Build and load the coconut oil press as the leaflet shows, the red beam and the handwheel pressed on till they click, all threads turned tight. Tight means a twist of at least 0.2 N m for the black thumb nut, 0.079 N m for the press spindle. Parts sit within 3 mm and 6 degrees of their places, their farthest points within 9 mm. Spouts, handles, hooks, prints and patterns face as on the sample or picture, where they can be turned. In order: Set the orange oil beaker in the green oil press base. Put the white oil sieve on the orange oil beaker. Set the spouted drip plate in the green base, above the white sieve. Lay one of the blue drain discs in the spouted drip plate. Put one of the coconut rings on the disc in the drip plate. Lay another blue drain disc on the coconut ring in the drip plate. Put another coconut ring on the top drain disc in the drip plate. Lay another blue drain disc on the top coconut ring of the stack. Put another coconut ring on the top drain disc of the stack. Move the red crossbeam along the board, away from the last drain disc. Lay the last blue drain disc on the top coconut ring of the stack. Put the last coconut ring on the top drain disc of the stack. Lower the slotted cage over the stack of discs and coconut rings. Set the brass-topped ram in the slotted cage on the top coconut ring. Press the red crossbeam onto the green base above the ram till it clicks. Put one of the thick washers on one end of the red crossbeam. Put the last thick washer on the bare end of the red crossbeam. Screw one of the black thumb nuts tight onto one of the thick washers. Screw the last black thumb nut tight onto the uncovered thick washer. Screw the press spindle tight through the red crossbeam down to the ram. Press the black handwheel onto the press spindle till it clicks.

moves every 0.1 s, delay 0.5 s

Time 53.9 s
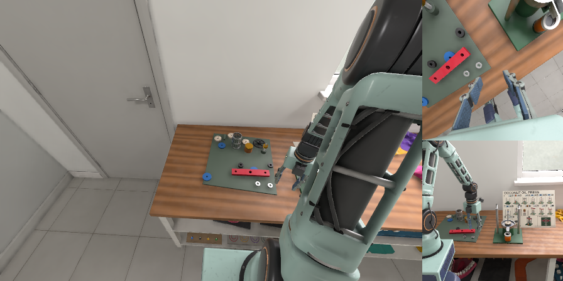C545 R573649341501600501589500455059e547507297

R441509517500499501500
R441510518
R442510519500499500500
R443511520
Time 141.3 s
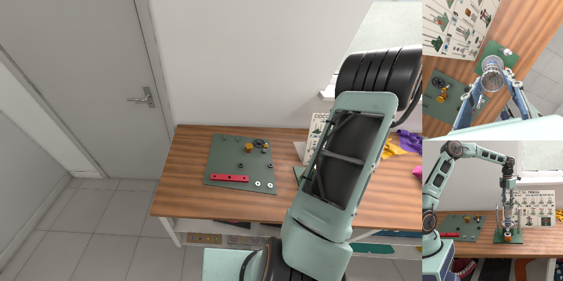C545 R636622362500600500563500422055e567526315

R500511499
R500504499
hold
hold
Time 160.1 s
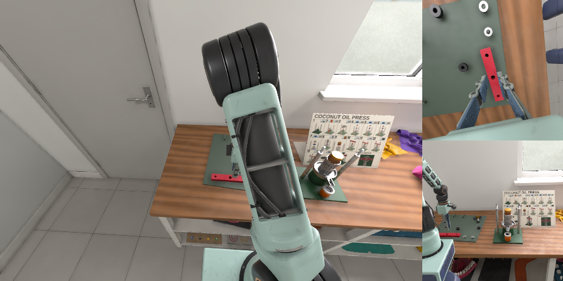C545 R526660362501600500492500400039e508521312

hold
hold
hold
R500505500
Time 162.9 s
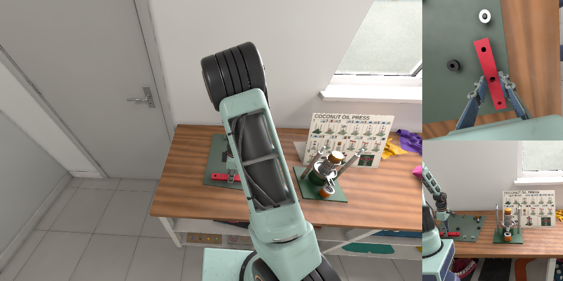C545 R524668362500600500492500400032e509524316

R554470487
R555471488
R555472488
R556471489
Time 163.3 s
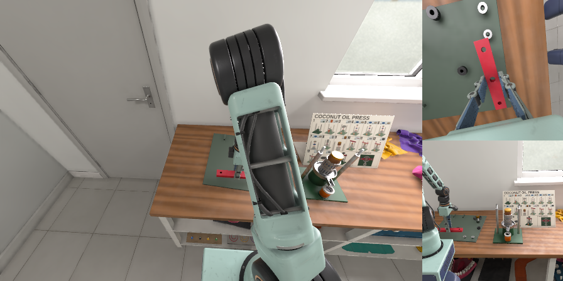C545 R535658359500600501492501400032e516516309

R556471490
R557472492
R557472493
R557472494
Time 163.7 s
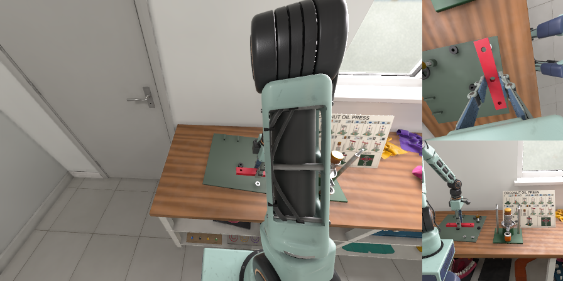C545 R559645354499600501492500400032e528510303

R558473496e517505506
R558474498500501499500e519508510
R557474502e523510512
R557474505e526512514
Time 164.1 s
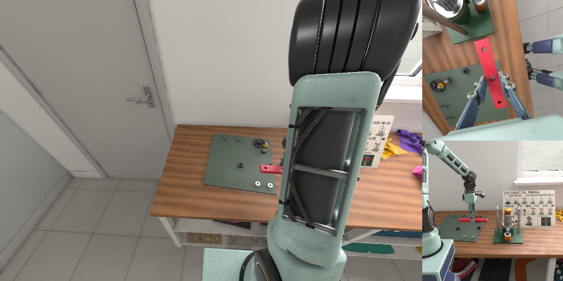C545 R584632349499600500492500400032e537508300

R554477511
R549480517
R538485523
R525491526
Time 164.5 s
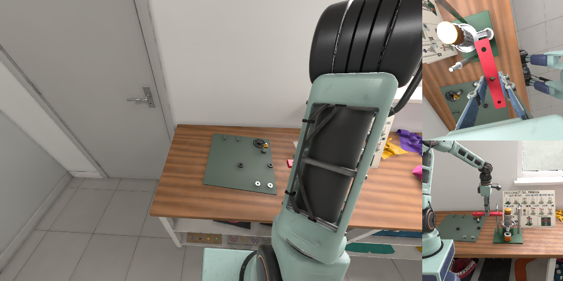C545 R609621348500600500491500400032e547511304

R513496523
R506499516
R502499507
hold
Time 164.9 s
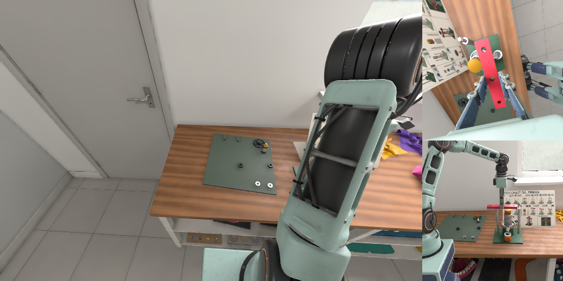C545 R631611353499600499491499400032e559519311

hold
hold
hold
R500499500
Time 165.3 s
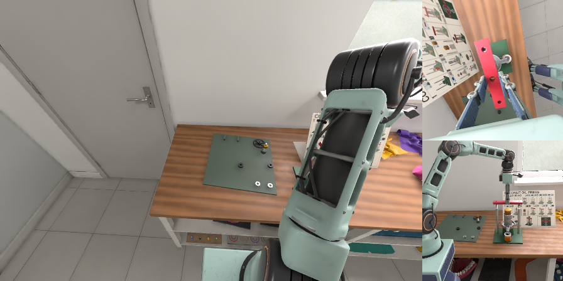C545 R636610361500600499491499400032e563524315

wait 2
R501503500
R501506500
R501509500
R500511500
R500515500
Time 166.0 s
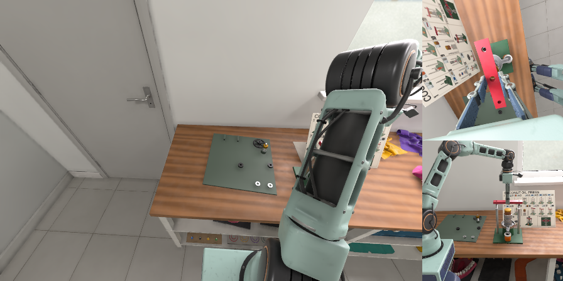C545 R636610362500600500491500400032e563524315

R500517500
R500516500
R500512500
R501512499
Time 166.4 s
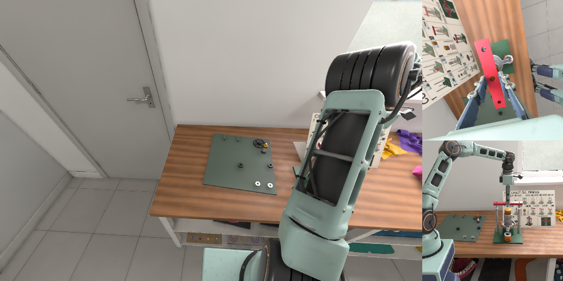C545 R636614362500600500491500400032e564525316

R500518500500500499500
R500523500
R500526500
R501526500
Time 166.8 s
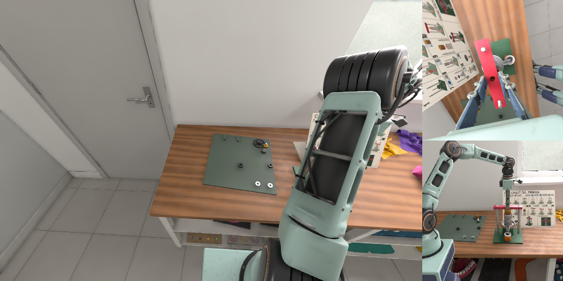C545 R637620362500600500491500400032e565527318

hold
hold
R501522500
R501518500
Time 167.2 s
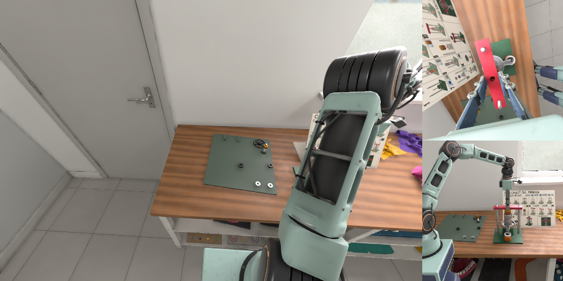C545 R637620363501600501491501400033e565527319

R501511500
R501504500
R501500500
R501497500
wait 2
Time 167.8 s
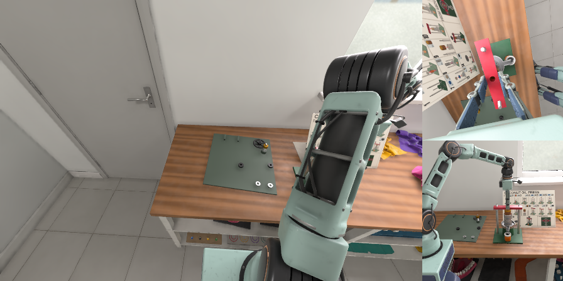C545 R637620362501600501491501400032e565526318

hold
hold
R501497500499500501510
hold
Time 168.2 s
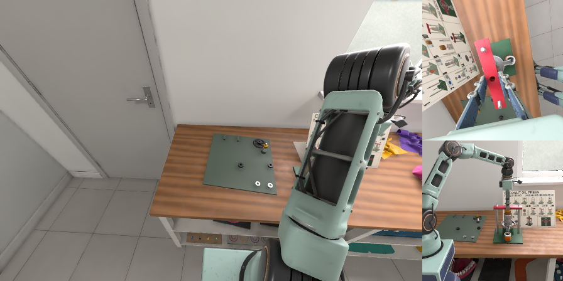C545 R636620362501600501491501400032e563526316

R500499500
hold
R499498500
R500491499
R499487496
